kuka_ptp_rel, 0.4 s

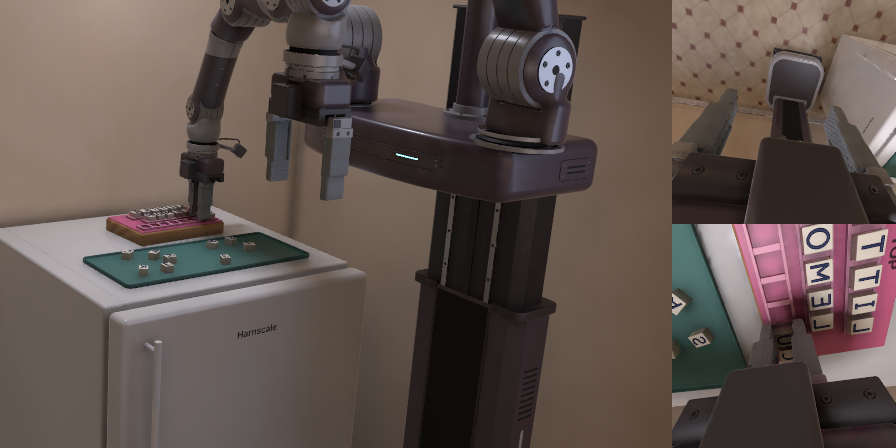R joints 95 69 16 68 0 26 -98, 23 -652 50, 0 -1 -100, 6 -100 1, 20. L joints -9 16 12 116 0 36 9, 391 134 321, 0 0 -100, 0 -100 0, 94. Torso joints 892. Base. Camera 1075 960 554, -65 -72 -26, -76 65 8

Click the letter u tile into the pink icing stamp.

R: PTP_REL {A1 -0.04, A2 1.78, A3 -0.36, A4 -1.55, A5 -0.01, A6 0.22, A7 0.04}
R: GRIP(0.0)
L: PTP_REL {A1 -0.34, A2 0.01, A3 -0.04, A4 -0.07, A5 -0.14, A6 0.11, A7 0.46}
